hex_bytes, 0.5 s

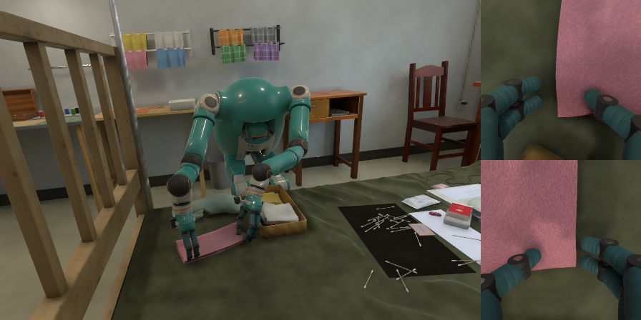R -206 568 757, 4 100 -8, 44 -9 -89, 42, tips 0 -30 145, 12 29 147, -12 29 147. L -25 571 841, -34 87 -36, -51 15 85, 45, tips 0 34 145, 12 -29 147, -12 -29 147. Base. Camera 597, -2 32 95, 100 6 0

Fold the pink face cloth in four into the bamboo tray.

80084D809800800800AB08008108028008008008007F48028077B780C800800800A048007DB80D800800800800800800800800800
